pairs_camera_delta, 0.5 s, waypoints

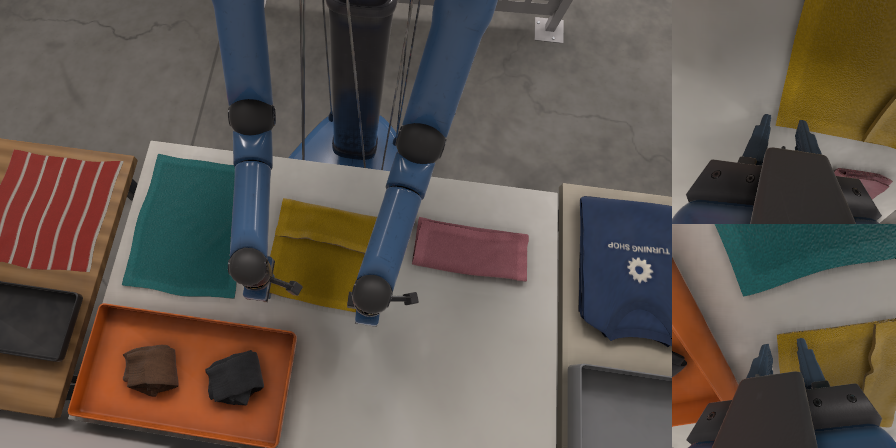R -168 148 1181, 2 29 96, 14 -95 28, 37. L 73 198 1159, 2 29 96, 15 -95 28, 37. Base. Camera 2039, -1 -32 -95

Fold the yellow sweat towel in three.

R: position x=-1 y=+2 z=+18 rotation rx=-0.2 ry=-0.1 rz=+0.0 | L: position x=+0 y=+3 z=+18 rotation rx=-0.2 ry=-0.1 rz=+0.0 | base forward=+0 left=+0 turn_left=+0.0
